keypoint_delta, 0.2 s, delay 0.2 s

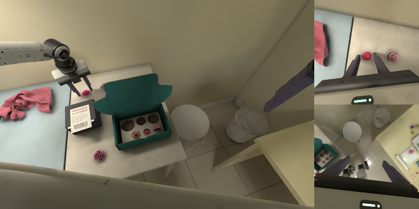R 305 249 133, 7 99 12, 84 0 -54, 128. L -372 541 463, -10 99 14, 81 0 58, 51. Base. Head 7 55. Camera 568, 0 82 57, 100 0 0

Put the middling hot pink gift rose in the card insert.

R500500500 L500511500488499491512499509 B500500500
